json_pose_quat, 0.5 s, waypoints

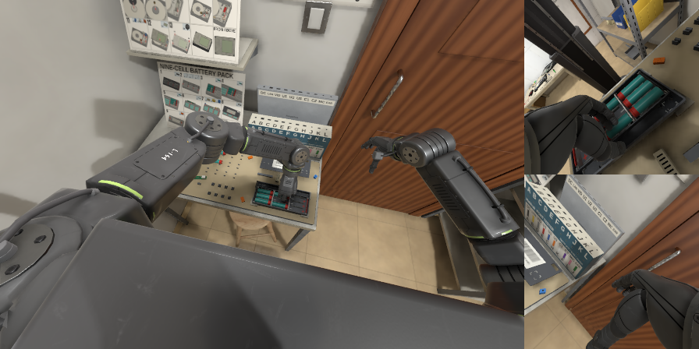R 526 -264 215, 0 0 -100, 99 14 0, 81, tips 13 -10 103, 18 89 104, 3 89 105, -11 90 102, -24 88 86. L 428 -7 49, 24 0 -97, 97 -3 24, 26, tips 13 -20 105, 20 -59 105, 5 -58 105, -8 -34 56, -18 -33 50. Base. Head 12 60. Camera 117 12 696, 49 11 -87, 21 -98 0
{"right": {"position": [0.526, -0.264, 0.215], "rotation": [0.002, 0.655, 0.756, 0.000], "gripper": 0.081, "thumb": [0.013, -0.010, 0.103], "index": [0.018, 0.089, 0.104], "middle": [0.003, 0.089, 0.105], "ring": [-0.011, 0.090, 0.102], "little": [-0.024, 0.088, 0.086]}, "left": {"position": [0.428, -0.007, 0.049], "rotation": [0.085, 0.712, 0.692, 0.084], "gripper": 0.026, "thumb": [0.013, -0.020, 0.105], "index": [0.020, -0.059, 0.105], "middle": [0.005, -0.058, 0.105], "ring": [-0.008, -0.034, 0.056], "little": [-0.018, -0.033, 0.050]}, "base": [0.000, 0.000, 0.000], "head": [0.211, 1.046]}

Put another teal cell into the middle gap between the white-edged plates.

{"right": {"position": [0.527, -0.264, 0.215]}, "left": {"position": [0.447, 0.053, 0.066], "rotation": [0.102, 0.480, 0.851, 0.187], "gripper": 0.033, "thumb": [0.013, -0.018, 0.105], "index": [0.020, -0.062, 0.106], "middle": [0.005, -0.062, 0.106], "ring": [-0.008, -0.034, 0.055], "little": [-0.017, -0.033, 0.051]}}
